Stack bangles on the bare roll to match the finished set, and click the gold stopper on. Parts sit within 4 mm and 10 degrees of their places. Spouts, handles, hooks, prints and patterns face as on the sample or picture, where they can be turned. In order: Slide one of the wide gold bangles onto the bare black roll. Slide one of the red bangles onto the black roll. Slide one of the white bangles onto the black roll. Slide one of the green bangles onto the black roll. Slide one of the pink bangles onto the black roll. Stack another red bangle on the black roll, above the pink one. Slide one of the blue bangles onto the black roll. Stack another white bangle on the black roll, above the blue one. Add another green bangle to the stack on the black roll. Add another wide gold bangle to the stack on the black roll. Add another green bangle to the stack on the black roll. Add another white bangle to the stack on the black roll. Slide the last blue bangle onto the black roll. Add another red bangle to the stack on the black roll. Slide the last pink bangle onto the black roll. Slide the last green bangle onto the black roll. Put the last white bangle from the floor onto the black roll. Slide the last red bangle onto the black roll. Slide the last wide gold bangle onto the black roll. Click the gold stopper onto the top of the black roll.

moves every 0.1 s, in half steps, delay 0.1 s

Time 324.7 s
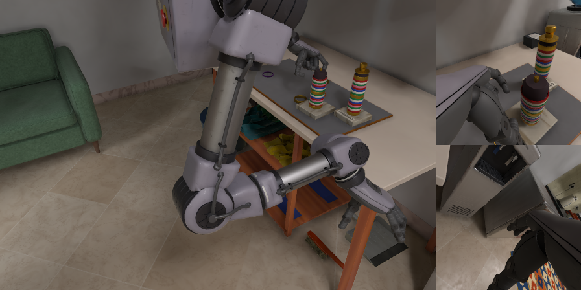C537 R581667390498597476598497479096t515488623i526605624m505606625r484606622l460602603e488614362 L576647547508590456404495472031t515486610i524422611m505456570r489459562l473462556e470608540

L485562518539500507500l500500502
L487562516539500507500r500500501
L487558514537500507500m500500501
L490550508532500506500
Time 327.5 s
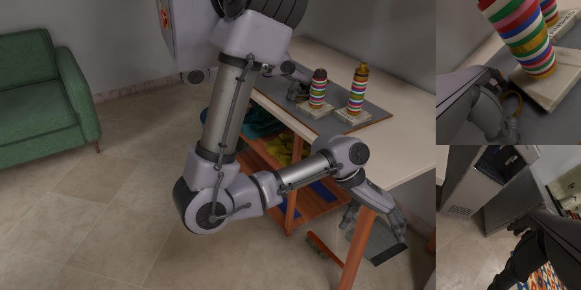C537 R581667390498597476598497479096t515488623i526605624m505606625r484606622l460602603e488614363 L571674554500600500404500472028t515483608i524424609m505456570r489460561l473462556e474619516

L500434500
L502416500
L502406498
L502402498
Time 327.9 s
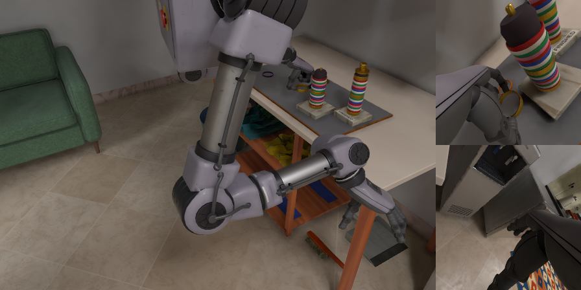C537 R581667390498597476598497479096t515488623i526605624m505606625r484606622l460602603e488614362 L571660554501600500404501472028t515483609i524424609m505456567r488459560l473462554e472618519

L503398496
L505402493
L509404483
L517416471
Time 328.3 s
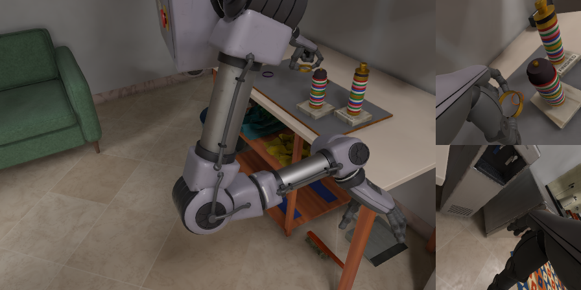C537 R581667390498597476598497479096t515488623i526605624m505606625r484606622l460602603e488614362 L572639553501600501404501472028t515483609i524424609m505456567r488459560l473462554e473616526

L530444446
L541478430
L541496428
L533504441
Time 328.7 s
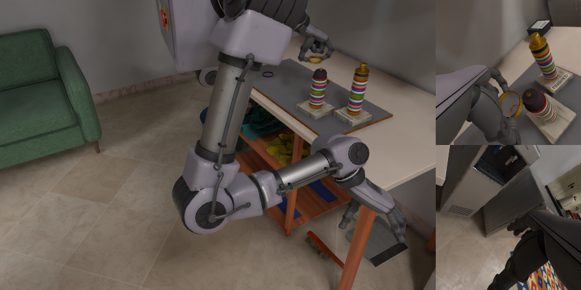C537 R581667390498597476598497479096t515488623i526605624m505606625r484606622l460602603e488614363 L578629541501600500404501472028t515483609i524424609m505456567r488459560l473462554e487620514

L516514468
L504518490
L500514500
hold
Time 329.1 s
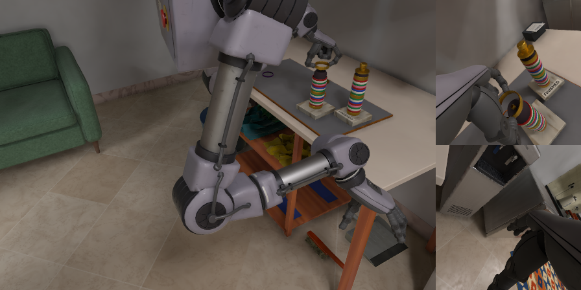C537 R581667390498597476598497479096t515488623i526605624m505606625r484606622l460602603e488614363 L581631536500600500404500472028t515483609i524424609m505456567r488459560l473462554e495622499

hold
hold
L498512502
L497526504
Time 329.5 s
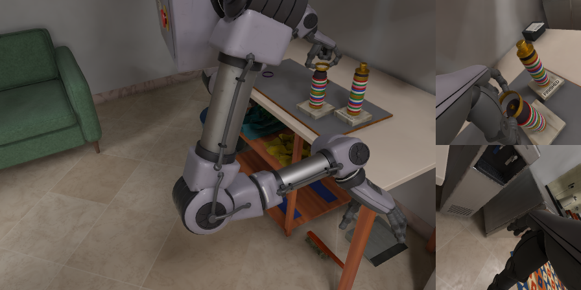C537 R581667390498597476598497479096t515488623i526605624m505606625r484606622l460602603e488614362 L582632535500600500404500472028t515483609i524424609m505456567r488459560l473462554e494622499

L498534502
L500532500
L500524500
L500514500
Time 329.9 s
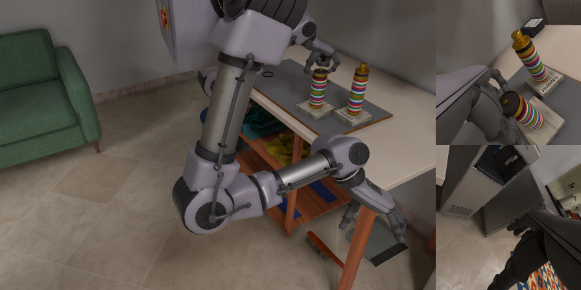C537 R581667390498597476598497479096t515488623i526605624m505606625r484606622l460602603e488614362 L581639536500600500404500472028t515483609i524424609m505456567r488459560l473462554e491622498

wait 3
L500500500t501498500i500502500
Lt499500500i500501500
Lt500501500i500499500
hold
